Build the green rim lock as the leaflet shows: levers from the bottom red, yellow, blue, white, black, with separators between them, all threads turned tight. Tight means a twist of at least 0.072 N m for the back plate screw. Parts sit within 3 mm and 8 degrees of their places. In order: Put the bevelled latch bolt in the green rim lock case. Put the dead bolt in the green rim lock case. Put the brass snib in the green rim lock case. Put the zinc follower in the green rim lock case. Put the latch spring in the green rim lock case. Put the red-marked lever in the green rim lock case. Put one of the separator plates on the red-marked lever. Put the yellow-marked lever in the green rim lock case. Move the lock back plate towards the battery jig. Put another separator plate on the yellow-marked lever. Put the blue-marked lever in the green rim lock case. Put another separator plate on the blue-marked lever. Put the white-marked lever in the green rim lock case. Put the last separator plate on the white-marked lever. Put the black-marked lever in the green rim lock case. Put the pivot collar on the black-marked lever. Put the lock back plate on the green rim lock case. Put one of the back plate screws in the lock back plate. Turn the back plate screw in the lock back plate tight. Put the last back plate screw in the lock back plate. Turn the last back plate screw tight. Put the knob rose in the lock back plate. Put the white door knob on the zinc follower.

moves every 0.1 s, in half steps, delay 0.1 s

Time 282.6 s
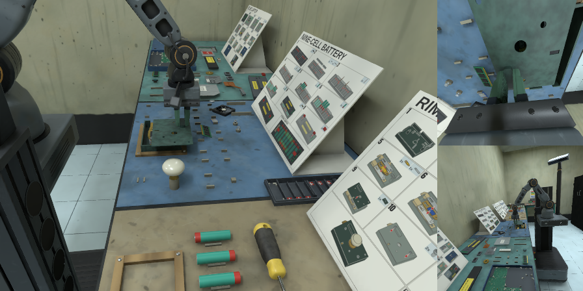C531 R481595439500600501401500484013e429482417

R478500517
R473500521
R475498520
R475498520
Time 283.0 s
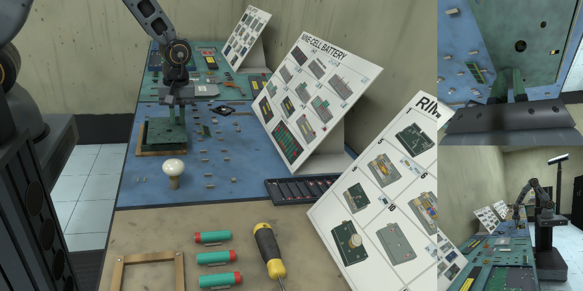C531 R476595443500600501401500483013e427481418

R475500520
R485502513
R495502503
R500504500
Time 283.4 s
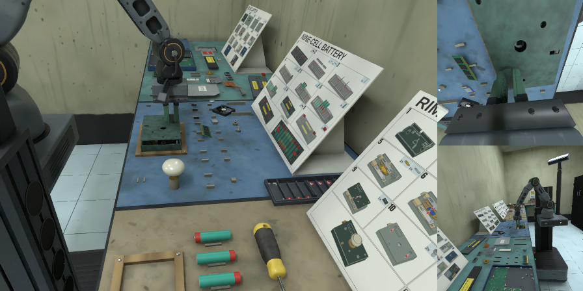C531 R472596446500600501401500484013e425481420

R500506500
R500506500
R500508500
R500508500
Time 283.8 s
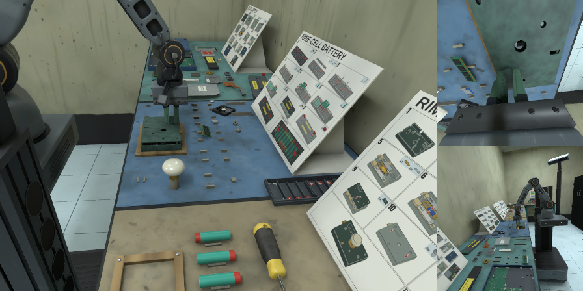C531 R472597446500600501401500484013e425481420

R500506500
hold
R500500500
hold
hold
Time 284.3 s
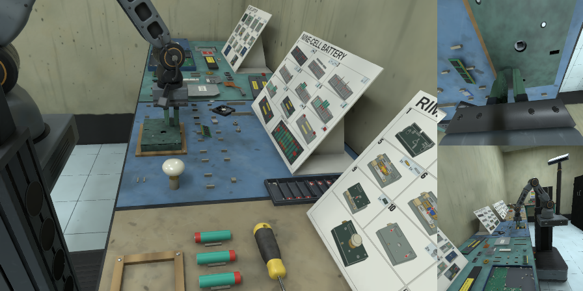C531 R472599446500600501401500484013e426482421

R500502500
hold
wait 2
R500500500500500500510
hold
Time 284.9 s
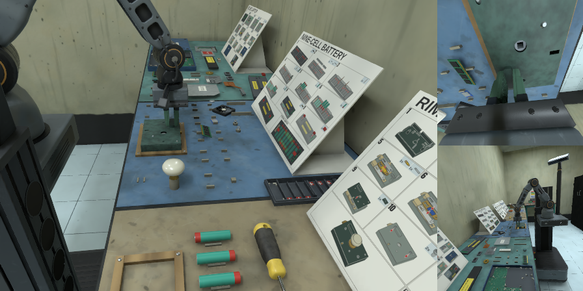C531 R472599446500600501401500484013e427482421

hold
hold
hold
hold
R500494500
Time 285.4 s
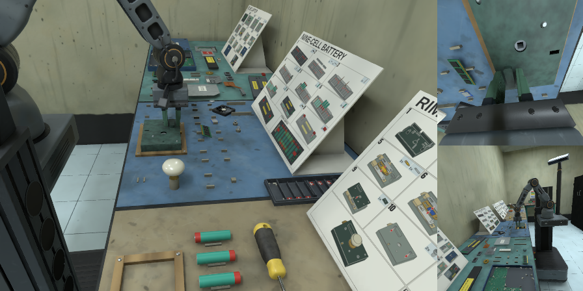C531 R472599446500600501401500484023e427482421

R500484500
R499472498
R499462498
R500462500
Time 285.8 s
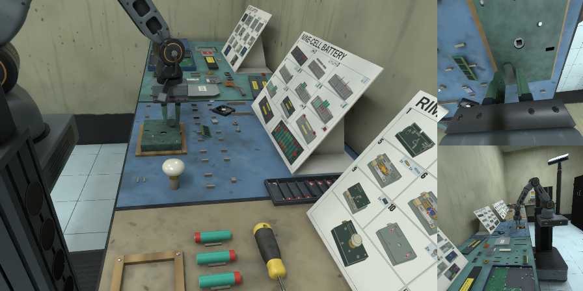C531 R472594446500600501401500484023e425481420

R501472502
R501484502
R500494500
hold
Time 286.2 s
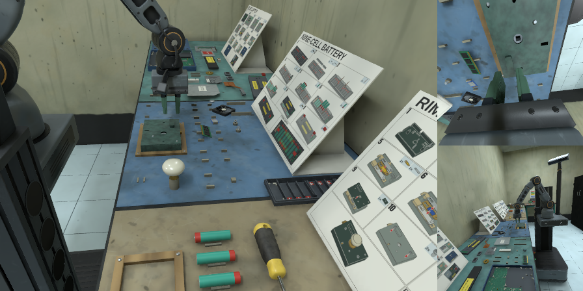C531 R472589446500600501401500484023e421478418

hold
hold
R509500503500490500496
R522502507500478500500
R533504509500464500500
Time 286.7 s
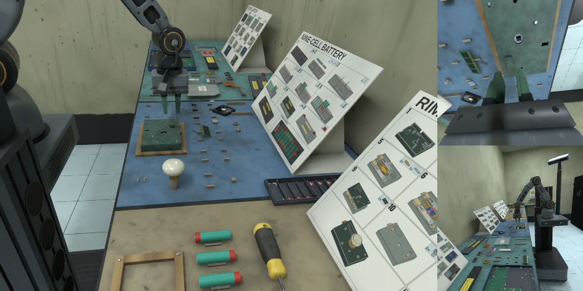C531 R473589446500600501402500480023e421478418

R538504510500450500500
R538504510499444498500
R536504510499442498500
R534504511502440499500
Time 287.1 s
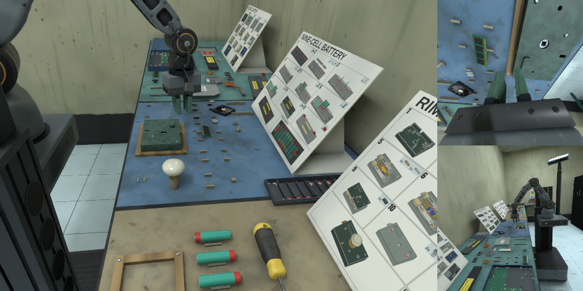C531 R481590448500600500415500448019e427482420

R533502509502440499500
R530502509500442500500
R528504510500440500500
R528504510500440500500
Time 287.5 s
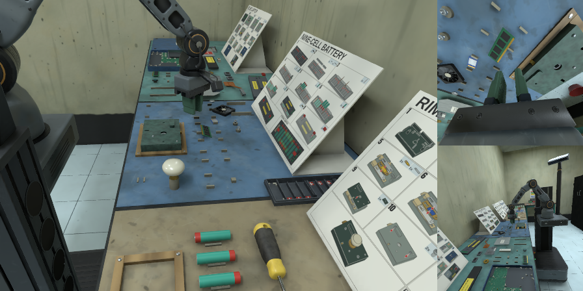C531 R488591450500600501447501415019e431485421

R529502507499442498500
R529502507499442498500
R527504508500440500500
R527502508500440500500
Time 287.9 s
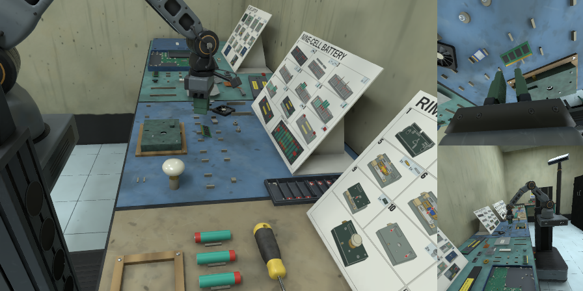C531 R494591452500600500490500401019e435489423

R527502508500440500500
R527502508500442500500
R527504508500442500500
R527504508500440500500
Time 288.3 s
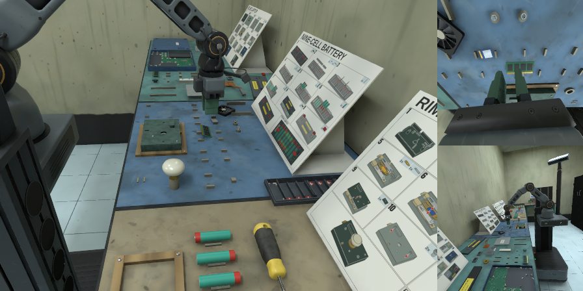C531 R500592454500600500535500406019e439493424

R530504509502440499500
R531504510500440500500
R531502510499442498500
R533504509499442498500
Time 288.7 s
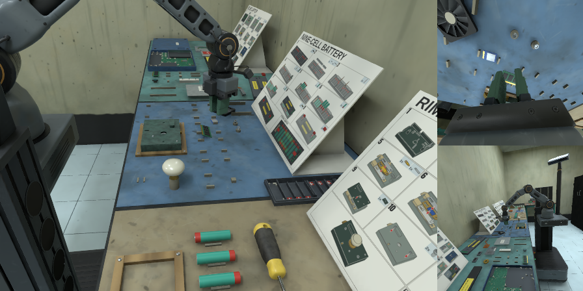C531 R507593456500600500574500432019e443498425

R536504510500442500500
R538506510500444500500
R538506510502448499500
R530508509500462500500
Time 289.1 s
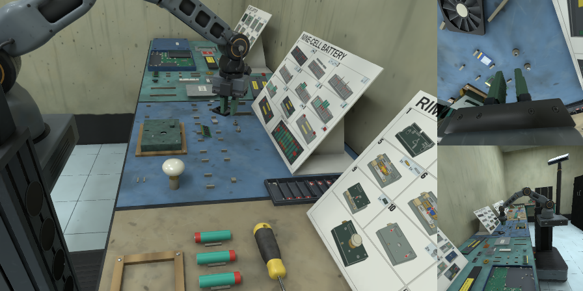C531 R515594458500600500596500471019e447505427

R519506506500478500500
R508504504502490499500
hold
hold
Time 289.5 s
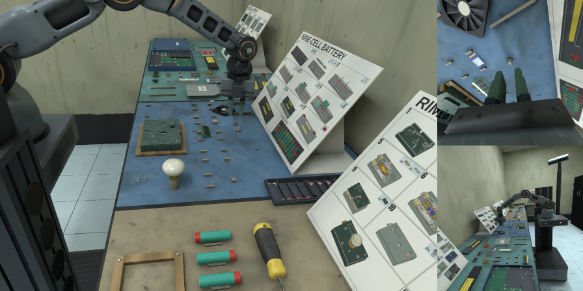C531 R520595460500600500600500491019e450510428

hold
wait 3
R502512499
R503524498
R502528499
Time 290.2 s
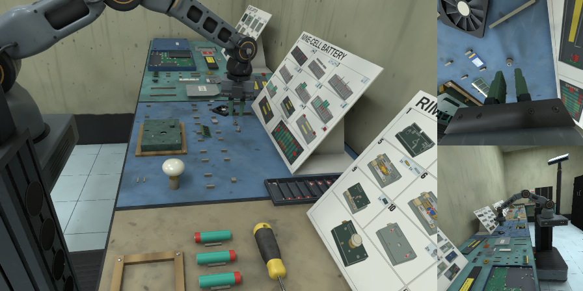C531 R520596460500600500600500491019e450510428

R500526500
R498524501
R501520502
R500512500
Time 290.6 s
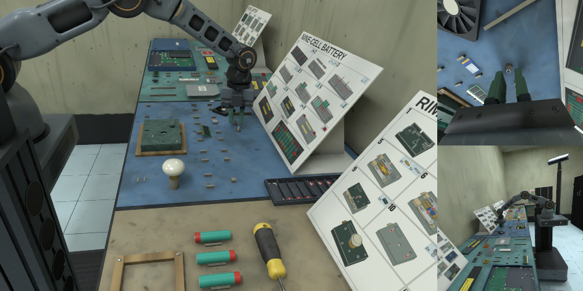C531 R520602460500600500600500490019e452513428

hold
hold
R500500500
R500500500498500501480
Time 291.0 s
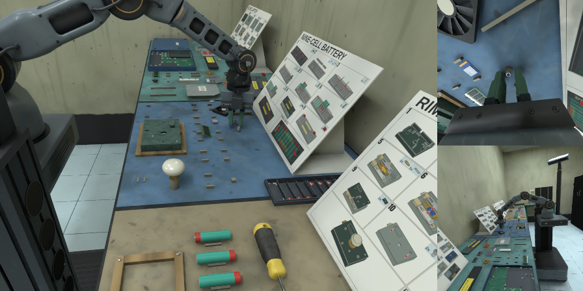C531 R520603460500600500600500490019e452514429

hold
hold
hold
hold
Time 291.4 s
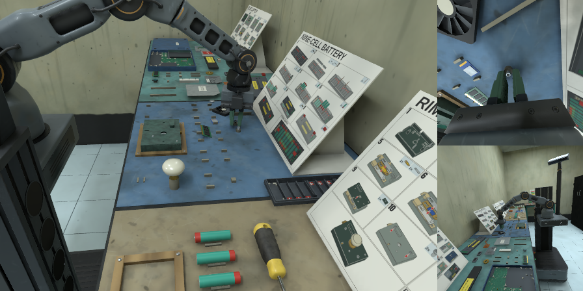C531 R520603460500600500600500490009e452514429

hold
hold
hold
R500486500
R497472499
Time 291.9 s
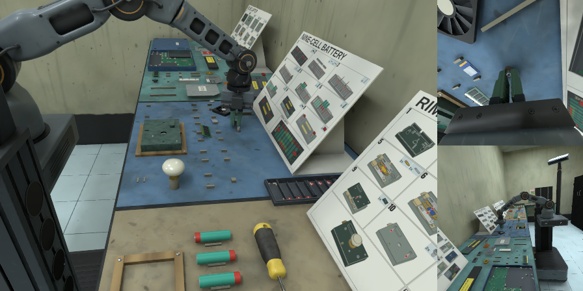C531 R520603460500600500600500490008e452514429

R479462495500498500500
R459460489500494500500
R429468481500490500500
R403484474500486500500
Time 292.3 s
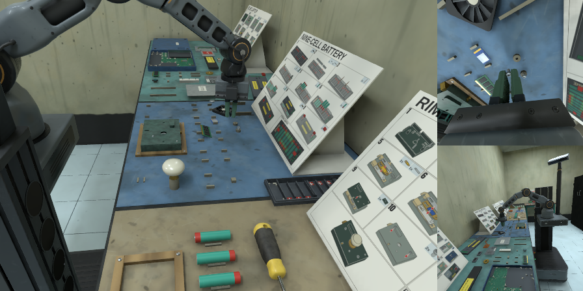C531 R514595458500600500600500494008e448506427

R388494470500484500500
R387498468501482502500
R388498470501482502500
R388500470498482501500
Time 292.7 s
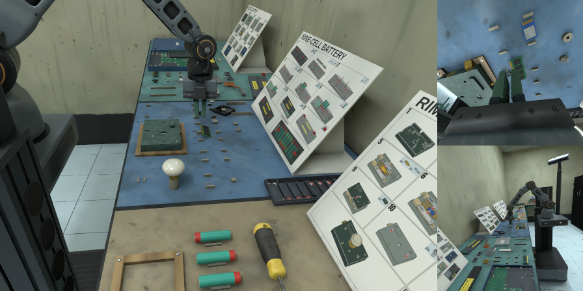C531 R489594451501600501600499506008e435489423

R400502474498486501500
R419504477499490503500
R445504484501494502500
R467506491
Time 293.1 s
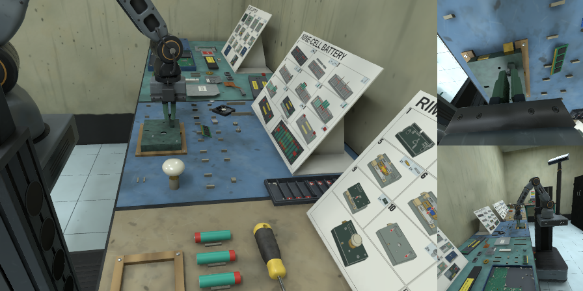C531 R469594446500600500599500516008e423480419

R485504496
hold
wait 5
R498500501
R499502503
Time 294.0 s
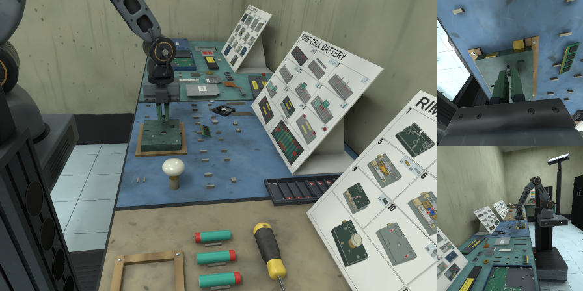C531 R466595445500600501599500516008e421478418

hold
R500502500
R499504498
R500504500
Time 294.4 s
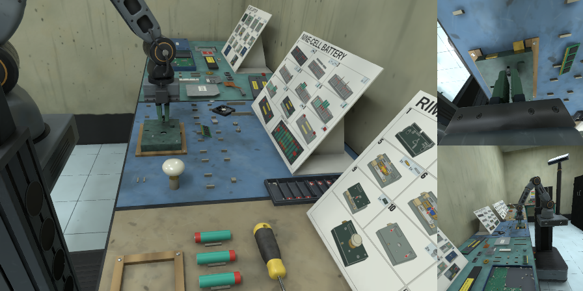C531 R466595445500600501599500516008e421479419

R500506500
R500506500
R500506500
R500506500
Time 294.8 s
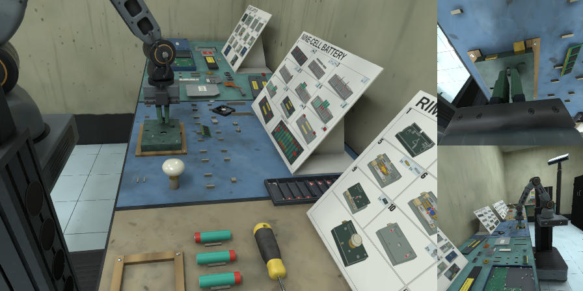C531 R466597445500600501599500516008e422479419

hold
hold
R500500500
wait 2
R500502500
R500504500
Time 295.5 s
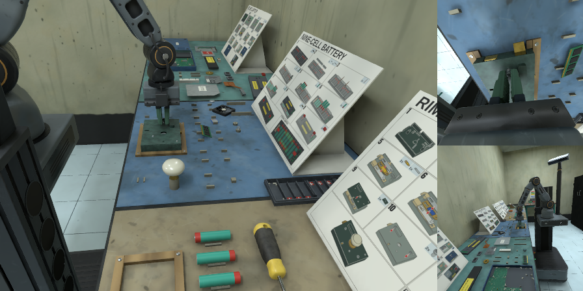C531 R466598445500600501599500516008e423480420

hold
hold
hold
R500506500
R500510500
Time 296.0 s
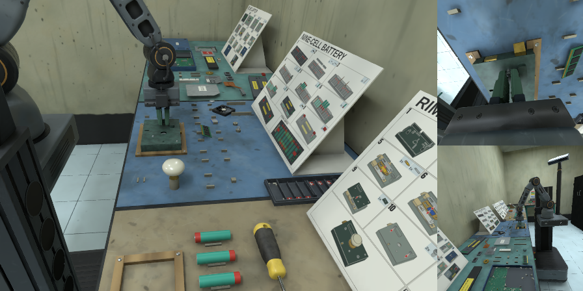C531 R466598445500600501599500516008e423480420

hold
hold
R500502500
hold
R500504500
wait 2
R500502500
R498500501500508500500
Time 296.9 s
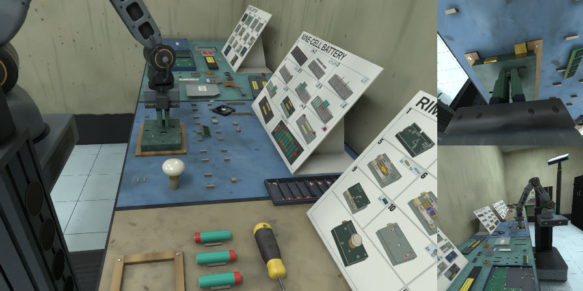C531 R466599445500600501599500516008e424480420

R496500501500548500500
R491500501500590500500
R489500505500608500500
R490500507500612500500
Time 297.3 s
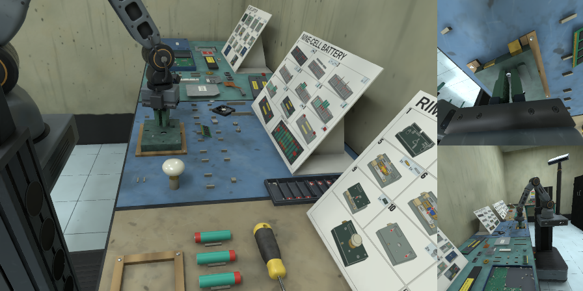C531 R465599445501600501598499480008e423480420

R491500508500612500500
R492500510500612500500
R495500511501612502500
R496500512503614501500
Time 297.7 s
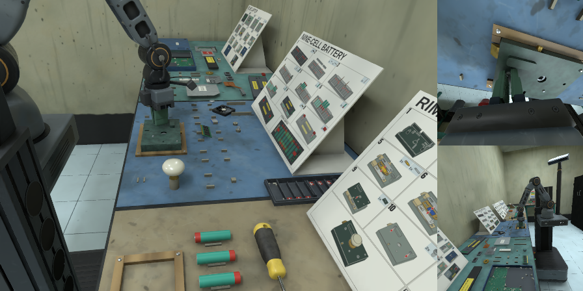C531 R463599446501600499549499413008e422480421

R499500513502612499500
R501500512500612500500
R503500512500612500500
R505500511500614500500
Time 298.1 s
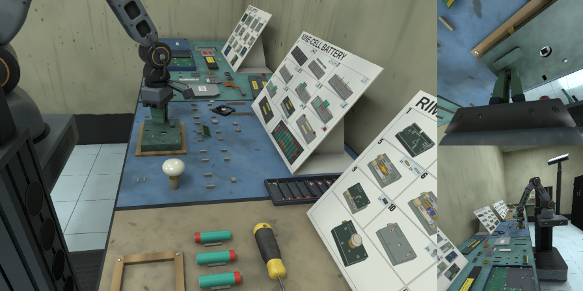C531 R463599449501600499465499406008e422480422

R508500509502614499500
R507500507502606499500
R505500504502562499500
R501500502500520500500
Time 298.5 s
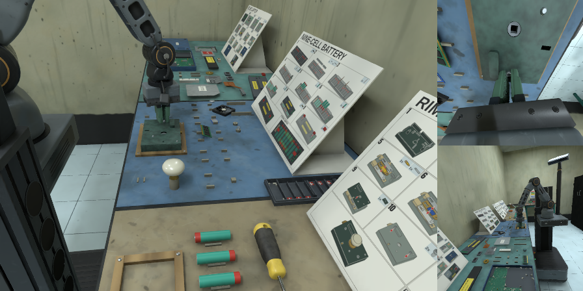C531 R465599451500600499406499465008e423481423

R498500501500504500500
hold
R498500501
hold
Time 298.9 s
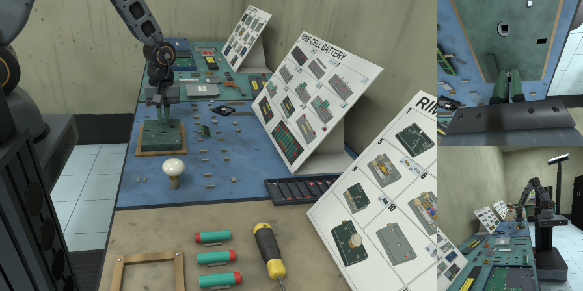C531 R465599451500600499403500474008e424481423

R498498501
R498496501
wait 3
R500496500500500500510
R500496500500500500505
hold
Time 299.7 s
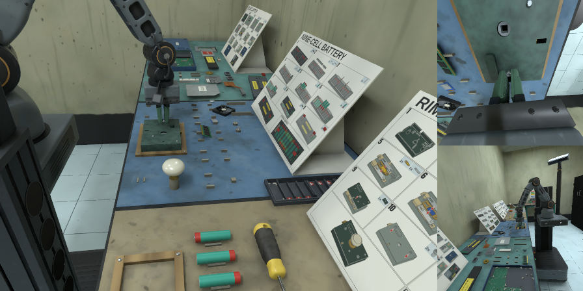C531 R465599451500600499404500474008e423481423

hold
R501502502
R500508500
R500508500
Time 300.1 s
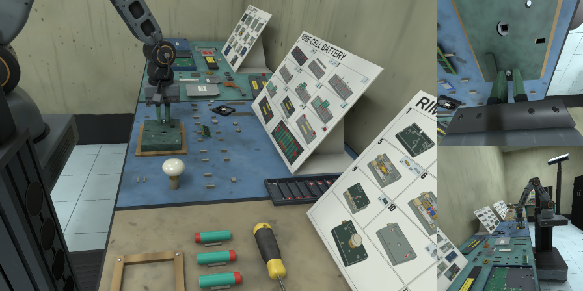C531 R465599451500600499404500474013e423481423

hold
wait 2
R500502500
R499500498500492500500
R495498496500454500500
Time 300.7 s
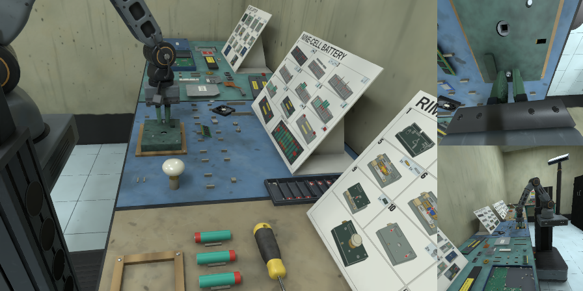C531 R465600451500600499404500473013e424481424

R489498495500412500500
R488500493500396500500
R493500493500394500500
R496500491500392500500
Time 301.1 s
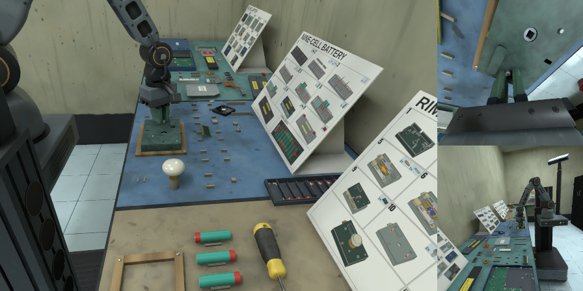C531 R463599450501600499440500420013e423481423

R498500489500390500500
R499500488500392500500
R502500489498392501500
R503500491498392501500
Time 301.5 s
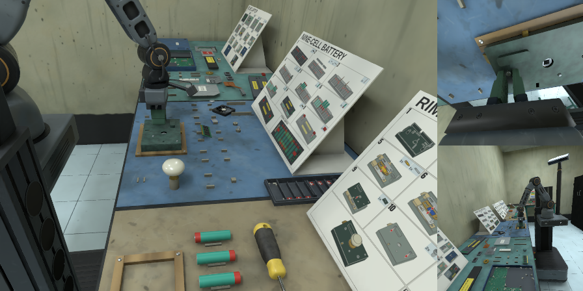C531 R463599447501600500519500402013e422480422

R504500492500394500500
R506500491500392500500
R510500493500390500500
R512500497500392500500
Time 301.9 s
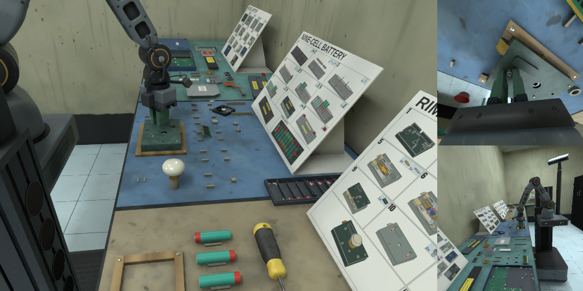C531 R464600445501600500585499448013e423480421

R513500498500400500487
R507500500500440500500
R503500501500478500500
hold
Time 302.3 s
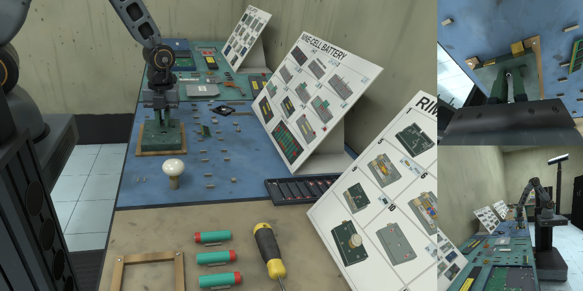C531 R466600445500600501600500504013e424480420

hold
hold
R499500498500508500500
R496500501500546500500
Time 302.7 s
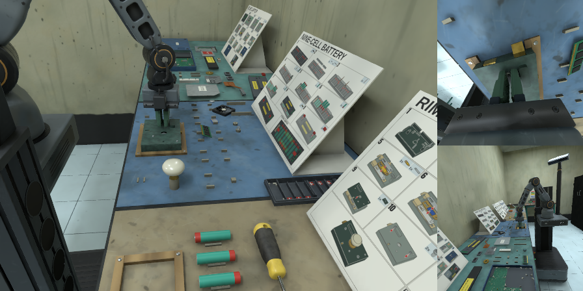C531 R466600445500600501600500504008e424480420

R491500501500588500500
R489500502500606500500
R489498505500608500500
R491498508500608500500
